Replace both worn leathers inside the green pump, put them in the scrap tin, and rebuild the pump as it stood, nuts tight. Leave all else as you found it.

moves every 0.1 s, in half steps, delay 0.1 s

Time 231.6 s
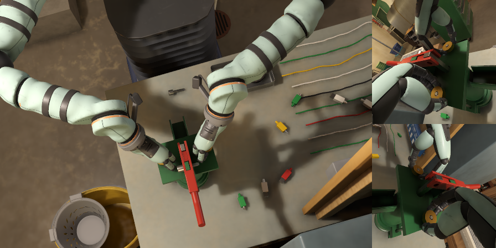C571 R459773318499600501569501427022t511523604i520556605m506558605e373721358 L486773325501600501564499577022t514478604i520444605m505444605e549726398

R499498502500610500500t503508498i499495499m499493498 L503498500500610503500t498497500
R497498500499610502500t501504499i499497499m500496499 L499498502500610503500t499498500i500501500m500501500
R497496500498612503500t499499500i500500499m500499500 L498498503500612503500t501500500m500500501
R496496502496562502500t499498500i500501500m500501500 L497498505500562500500t501501499i500501499m500499500e429514472
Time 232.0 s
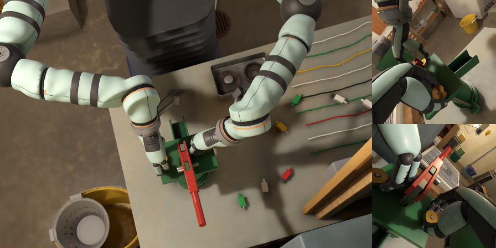C571 R459773317501600502493502400023t511522604i520557605m506558606e388714356 L487773324500600500600500504023t513478605i520442606m505444605e535734390

R498494503496474502500t501498500i500502500m500502500 L495496507500472500500t501502500i500501499m500498500
R499494504499412502500t500498500i500503501m500503500 L498496506501410498500t501503500i500499500m500496500
R499494504500392500500t500498500i500503500m500503500 L498496506498392499500t501503500i500498500m500495500
R496496502498390499500t500498500m500503500 L498496503498388499500t500503500i500497500m500495500
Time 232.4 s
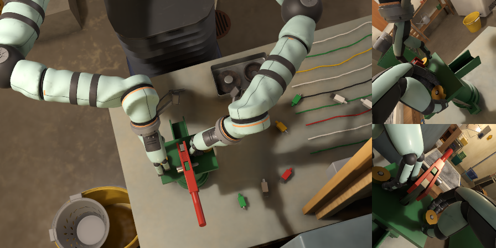C571 R459773318499600501547501412029t511519604i520560605m506562606e378719357 L486773325501600501582499558029t514482604i520441605m505440605e545734396

R496498499500388497500 L499496502499388502500m500497500
R497498498501388498500 L499496502499390502500
R500496497500390497500t500499500i500501500m500499500 L499496502499392502500t499500500
R501496498500390497500t501499500 L499496502497390500500t499500500
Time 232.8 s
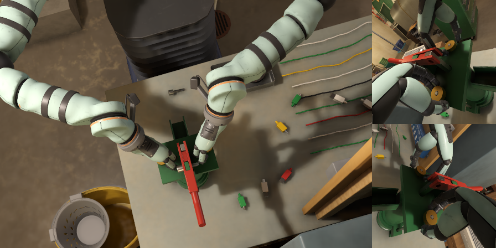C571 R459773318498600500594502465031t511519604i520561605m506563606e372727358 L486773325500600501522499597032t514483604i521439605m505438605e547723397

R500496500501390498500 L500496503498390499500
R502496501501390498500t502504500i500495500m500494499 L502496501498390499500t499495500i499505500m501505500
R503496502501390498500 L500496503500390497500
R504498505t501504501m500496500e571516496 L499494504500440497500t500495500m500505500
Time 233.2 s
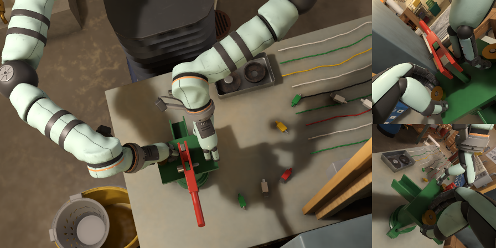C571 R459773317500600500589500546026t513520604i521558605m506558605e388734355 L486774324499600500443499582026t512481604i520442605m506441605e531715390

R502498504500528500500t500502500i499499500m500498500 L499494504500528497500t501489498i500504499m500504499
R501496506499590502500t501518495i498492498m499492497 L501496506501588498500t502478493i499509497m499509496
R501494506499608502500t504531487i498485495m499485493 L501496506500608500500t502475490i499510496m499510495
R500496503500610500500i498485495 L503496502499612502500t500477492i499511497m500511496
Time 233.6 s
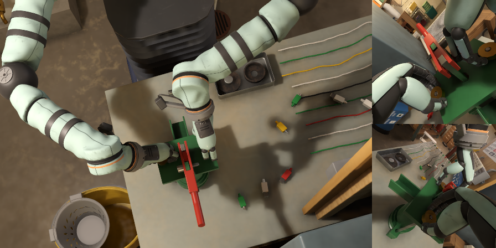C571 R459773317498600500600502491020t510524604i520555605m505557605e377734357 L485774325500600501496499600019t515476604i520445604m504443605e541720394

R500496503500610500500t505526490m499485494 L504496501499612502500t499480493i499510497m500511496
R502496504498610499500t505521493i498489497m499487496 L504496501500610500500t498482494i499509498
R500496503498610499500t507516495i498491498m500490497 L504496501500610500500t497485495i498507498m500508497
R499496502498612499500t511512497i498495499m500492497 L502496501500612503500t492489497i499505499m501505499
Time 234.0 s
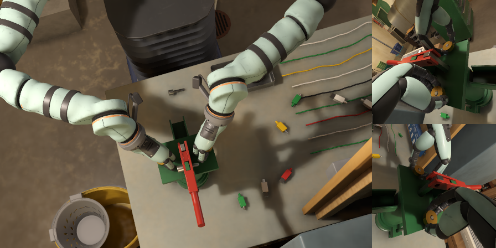C571 R459773317499600501569501428018t505525603i521555605m504556605e373725358 L487773325501600501563498578019t518476604i520444605m504445604e549729397

R500496503498612499500t513507499i498496499m501494498 L499496502500612503500t491494498i499504499m501502499
R499496502499612502500t505504500i499497499m500496499 L500496500499612502500t495497500i500502500m500501500
R500496503499612502500t497501500i500499500m499499500 L499498502500612503500t502499500i500501500m500501500
R500494503498562503500t494501499m499500500 L497498505500562503500t505500500i500500499m499500500
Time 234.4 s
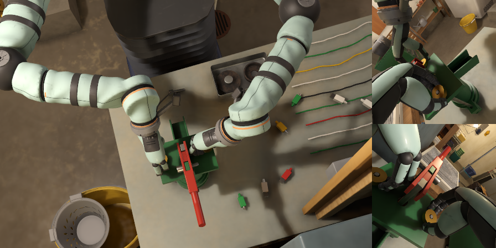C571 R459773317500600501487501401022t506522604i521556605m505557606e387717355 L486773324499600500600501499022t516478605i520442606m505445605e534735390

R499494504499474502500t496500499i500501500m499501500 L495496507500472500500t504501500i500500499m500498500
R499494504500412500500t499499499i500502499m500502499 L498496506500410497500t501501500i500498500m500497500
R499494504498392499500t500498500i500503500m500503500 L498496506498392499500t501502499i500497500m500496500e578476538
R498496503498390499500t503495501i500505500m500505500 L499496504499392502500t500503499i500497500m500495499
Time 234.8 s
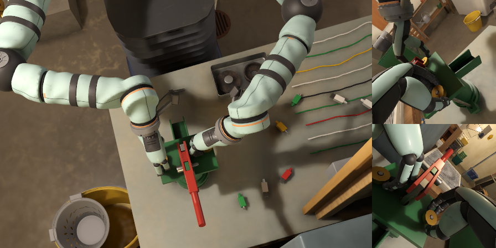C571 R459773318499600501547501412026t505521603i521559605m504561605e378722356 L486773325501600500581499558027t518480604i520440605m504442605e546733396

R497498500500390497500t505495501m501505500 L499496502499392502500i500498500m500497500
R498498499500388497500t506496501i499502500m501503500 L499496502499390502500t498502500
R500498497500390497500t505498501m501499500 L499496502499390502500t496501500
R500496500501390498500 L500496503500390500500m501499500
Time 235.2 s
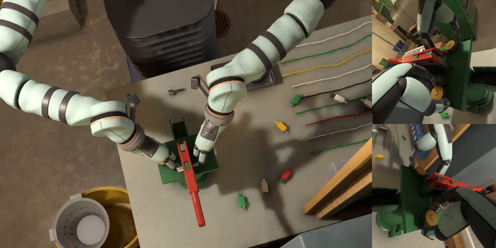C571 R459773317499600500597501475033t511517605i520562605m505563605e372730358 L486774325499600501512499599031t516482604i520438605m504439605e547721397

R500496500501390498500t502500500 L499496502498390499500t497501500m501499500
R502498501501390498500 L500496500498390499500t497496500i500505500m501504500
R502498504501390498500 L500494503500390497500
R504496505501414498500t501500500 L502494504500414497500
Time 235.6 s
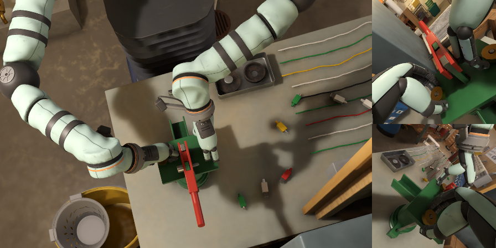C571 R458773317500600500589500546032t512517604i520562605m505561605e388735355 L486774324498600500443499582026t513480604i520442605m506441605e531713390

R504494505500458500500 L502494504500458497500t500500501i499500500m500500501
L499494504t502484496i499508498m499507498
Lt504469488i498515495m499514494
R502496504499500502500 Lt504465484i498517494m499516492
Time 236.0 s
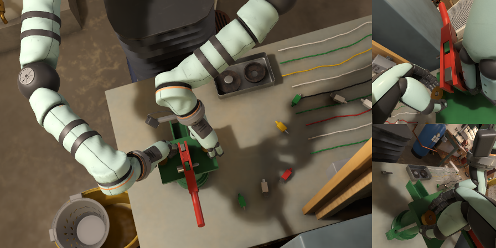C571 R459773317500600501579499562032t513517605i520562605m505561605e394735355 L486773325499600500429500571021t512477604i520445605m505444605e525711389

R502498504 Lt504472488i498514495m500513494
Rt500503500i500497500m500497500 Lt504475490i498513496m500513495
Rt500505500i500495500m500495500 L503496502t503480493i498510497m500510496
Rt500503500i500497500m500498500 Lt502486496i498508498m500508498
Rt501513497i499494499m500494498 Lt502490498i499506499m500505499
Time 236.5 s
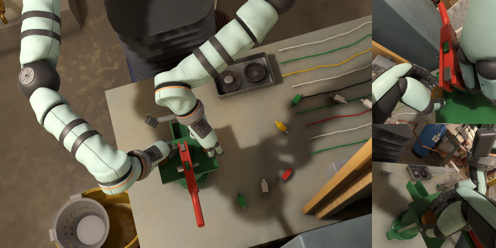C571 R459773317500600500579500562027t513519605i520559605m505558605e395735355 L486773325500600500429500571020t512477604i520445605m505444605e525711389

Rt502527490i498488496m499489495 Lt501492498i499504499m500504499
Rt503528490i498488496m499488495 Lt501494498i499503499m500503499
R502496504500508500500i499488496m499487495 L500498503500508500500t501495499i499502499m500502499
R502494504500546500500t502525491 L500498503500546500500t501497500i500502500
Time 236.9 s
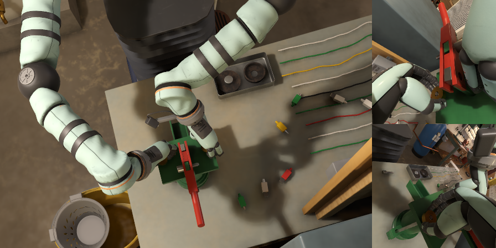C571 R459773317500600500579500561021t514523604i519556605m505556604e394735355 L486773324500600500430500571022t512478604i520445605m505444605e526711389

R502496504499588502500t501521492i499490497m500490496 L502498504500586500500t501494499
R500496503500606500500t501514496i499495499m500494498e409488512 L502498504500606500500t500490498i500505499m500505499e590536529
R502496501498610499500t503511497i499497499 L502498504500610503500t499488497i499506498m500506498
R502496501498612499500t507509498i499497500m500495499 L503496502500610503500t497491498i499505499m500505499
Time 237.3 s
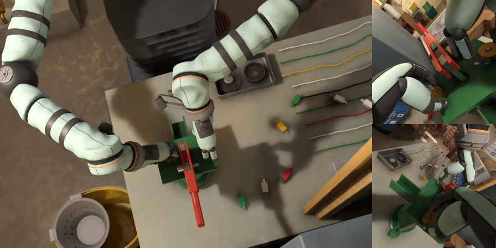C571 R459773317498600500600502491021t508524603i521556605m505557605e375732357 L486773325500600501496499600020t517477604i520446605m505443605e543718395

R502496504500610497500t508507499i499497500m500495499 L505498503499612502500t494494498i499503499m501504499
R503496507500610497500t510505499i499497499m500497499 L506498502499612502500t493495499i500501500
R503496507500610500500t507504500m500497499 L506496502499610502500t493497499m501502499
R500496503499610502500t504503500i499498499m500497499 L507496500500610503500t494498499i501500500m500501499
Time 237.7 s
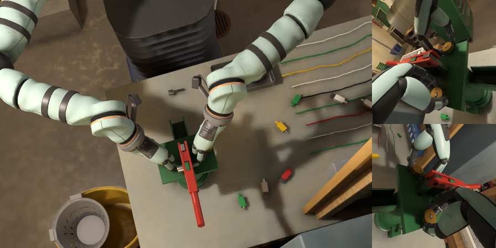C571 R459773318500600501561501421022t514523604i521557605m505559606e374722357 L486773325502600501571499570022t515478605i520445605m506444605e548728397

R500498500499612502500t501502500m500497499 L503498500500610503500t497498500i500501500
R497498500499612502500t499500500i500500501m500498500 L498498503500610503500t502500500m500501500
R496494502498596503500t498500499i501501500m500501500 L495498507499596502500t504501500i499502499m500500501
R498492503496518502500t498499499i500502500m500502500 L497496505500518500500t503502500i499502499m500498500
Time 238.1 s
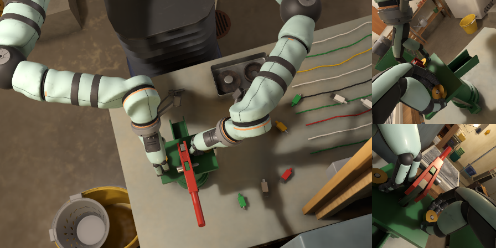C571 R459774317501600502494502400023t514522605i520557605m505558606e389715356 L486773324500600501600500506023t513479605i521442606m505444605e533734390

R499494504497436500500t499499500i500502500m500503500 L499496504500436497500t501502500i499500499m500497500
R499496504499398502500t500498500i500503500m500503500 L499496504500398497500t501502500i500498500m500497500
R498496503499390502500i500503500 L499496504498388499500t500503500i500497500m500495500e567460533
R497498500500390500500t500498500 L499496502497388500500i500497500m500495500
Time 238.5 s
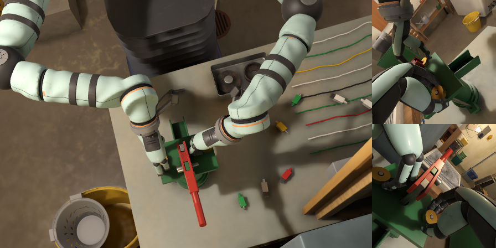C571 R459773318499600501538501407028t513520604i521560605m505562606e376721357 L486773325501600501587498549027t515481605i520442605m505441605e547730396

R497498498501390498500 L499496502498390503500i500497500m500497500
R497496498500390497500t500498500 L498496503499392502500t499501500m500499500
R498496499500388497500 L498496503497390500500t498500500m500501500
R500498500501388498500 L499494502497390500500t498500500
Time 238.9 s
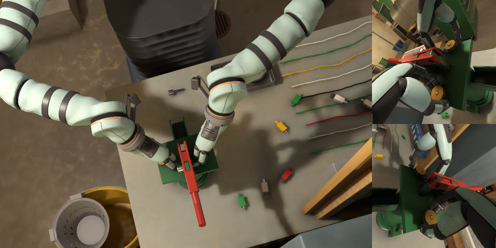C571 R459773317498600500597502475031t513518604i520561605m505562606e373730357 L486774325500600501512499599032t515483604i520438605m506438605e545718396

R502498501501390498500t500502500i500497500m500496499 L499494502498390499500t498497500i500503500m500503500
R503496502501390498500t500504500i500495500m500494499 L500496503500390497500t499495500i500505500m500505500
R504496505501396498500 L500496503500398497500m500505500
R504496505501434498500t500503500i499499500m500498500 L500494503500436497500t500494499m500503499
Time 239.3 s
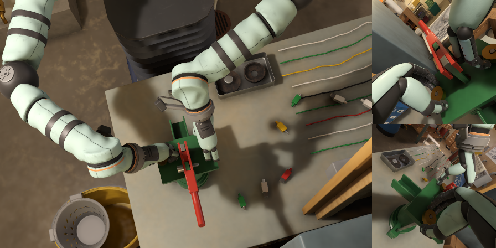C571 R459773317500600500585500553025t513521604i521558605m505558605e391735355 L486774324499600501436499577026t513480605i520442605m506442605e527710390

Rt502518495i498492498m500492497 Lt502481494i499508498m499508497
R501496506499496502500t503532487i498485495m499486494 L501496506498496499500t503476492i499510497m499510496
Rt504535483i498483494m499484492 L502496504498500499500t503476492
Rt504533485i498483494m499484493 Lt503477492m500510496
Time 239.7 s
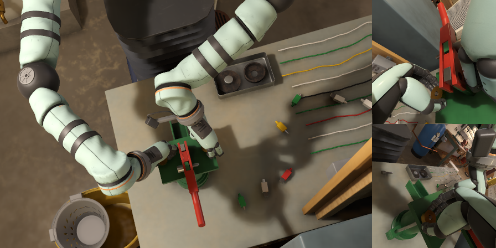C571 R459773317500600501579499562020t512523604i520556605m505556604e394734354 L486773324500600500429500570020t512477604i520445605m505444605e524709389

Rt503523492i498488497m500488496 Lt503478492i498509497m500511496
Rt501508498i499496499m501496499 Lt502481494i498507498m500509497
Rt501499500i500501500m501501500 Lt502485496i499505499m500507498
Rt501499500i500502500m500502500 Lt501488497i499504499m500505498
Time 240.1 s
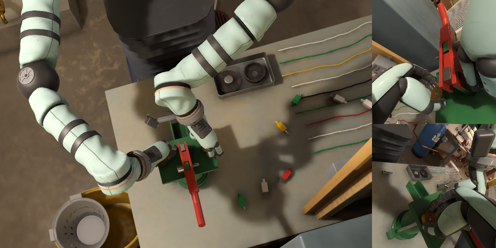C571 R459773317500600501579500562022t512522604i520556605m505556605e394734354 L486773324500600500429500571021t512477604i520445605m505444605e524709389

Rt500499500i500502500m500502500 Lt501491498i500503500m500504499
Rt500499500i500503500m500503500 Lt501493498i499502499m500503499
Rt500498500i500503500m500503500 Lt501494499i500501500m500502500
Rt500497500 Lt501496499m500501500
Rt500498500m500502500 Lt500494499m500502499
Rm500502500 Lt501492498i499502499m500504498
Lt500491498i499503499
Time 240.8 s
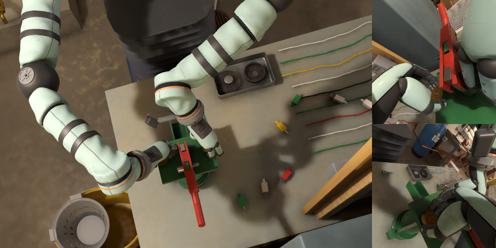C571 R459773317500600501579500562030t512518604i520561605m505560605e394734354 L486773324500600500429500571022t512479604i520444605m505444605e524709389

Rm500503500 Lm500504499
R501494506 Lt501487497i499504499m500505499
R501478506 Lt501484496i499506499m500507498
R502460504m499502500e513488499
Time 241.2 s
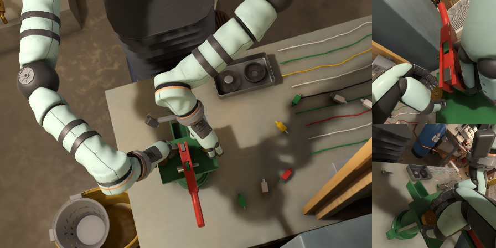C571 R459772317500600501579500562031t512518604i520561605m505561605e394733354 L486773324500600500429500571021t512478604i520445605m505444605e524709389

R504446505e517486500 Lt501486497
R504438505 Lt501491498i500503499m500504499
R502438504i500501500 Lt501494499i500501500m500503500
R500446503t501499500m501500500e517482500 Lt501495499m500502500
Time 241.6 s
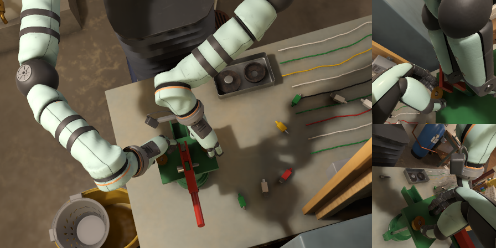C571 R459759317500600500579500562032t512518604i520561605m504563605e396728354 L486773324500600500429500571022t512478605i520445605m505444605e524709389

R500468503e517494500
R500488503i500501500 Lt500496499m500502499
Rt500499500 Li500501499
Rt500499500 Lt500496499
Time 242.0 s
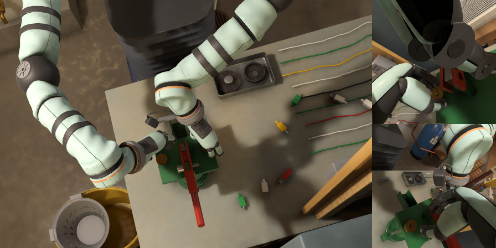C571 R459756317500600501579500562034t512516604i520562605m505563605e397728354 L486773324500600500429500571023t512479605i520444605m505444605e524709389

hold
L500496503t500495499
R500498503 Lt500493499i499502500m500503499
Lt500491498i499503500m500504499
Lt500490498
R499498504 Lt500492498
Lt500493499i500502500m500503499
Lt500495499i500501500m500502499
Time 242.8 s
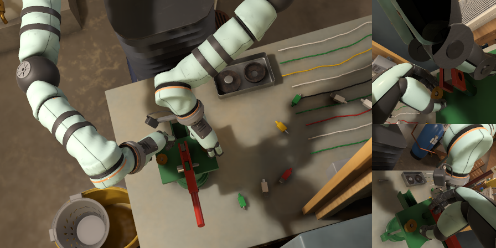C571 R459756317500600500579500562034t512516604i520562605m505563605e397728354 L486773324500600500429500571022t512479605i520444606m505444605e524709389

Rt500499500i499502500
Rt500493501i498508501m500491496
Rt500484501i496518501m499480483
Rt500477499i495523499m500475466
Rt501479498i495519497m500482467
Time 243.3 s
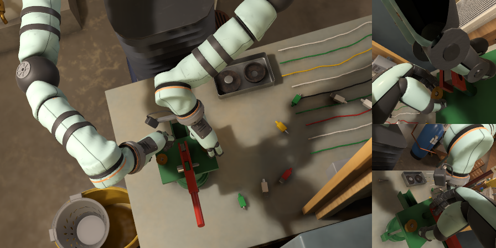C571 R459756317500600500579500562045t512503605i517578606m504544589e397728354 L486773324500600500429500571023t512479605i520444606m505443605e524709389

Rm501494477
Ri498504499m501498491
Rm500499495
Rt500499500m500500496
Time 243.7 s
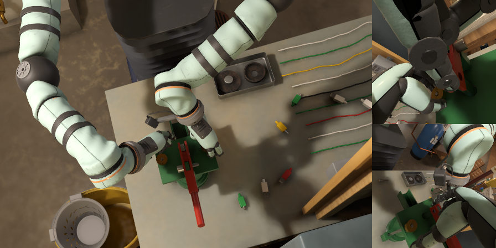C571 R459756317500600500579500562061t513490603i513589604m505537566e397728354 L486773324500600500429500571023t512479605i520444606m505443605e524709389

hold
Lt500497500i500501500m500501500
Lt501500500i500501500m500501500
Lt500501500i500499500m500499500
Lt500502500i500498500m500498500
Lt500502500i500497500m500497500
Lt500503500i500496500m500497500
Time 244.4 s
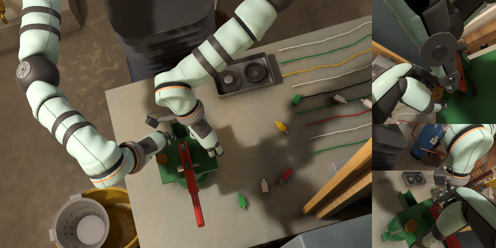C571 R459756317500600500579500562061t513489603i513589604m505537563e397728354 L486773324500600500429500571027t512481605i520442606m505441606e524709389

Lt500504500i500494500m500496500
Lt500503500i500496500
hold
hold
